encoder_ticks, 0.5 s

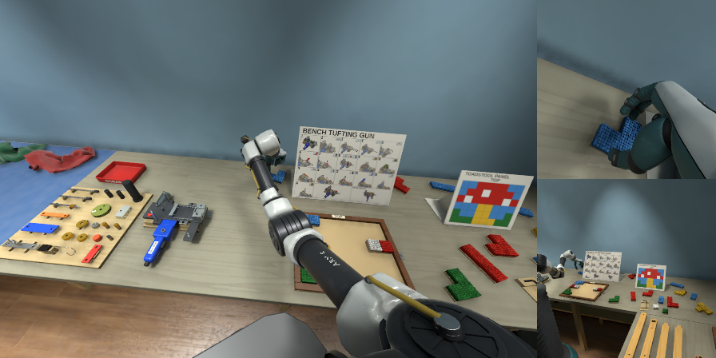R joints 55 5 58 -22 -79 43, 679 -350 73, 0 0 -100, 68 -73 0, 49, tips 15 15 124, 23 78 126, 6 79 126, -10 40 66, -22 39 59. Torso joints 258. Base. Head -26 38. Camera 124 -41 600, 64 -34 -69, -43 -90 5
2671,2104,2707,1798,1149,2540,49,15,15,124,23,78,126,6,79,126,-10,40,66,-22,39,59,258,0,0,2048,1755,2477

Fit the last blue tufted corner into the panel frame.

2648,2107,2694,1800,1182,2551,49,15,15,124,23,79,126,6,79,126,-10,40,66,-21,39,59,258,0,0,2048,1755,2477
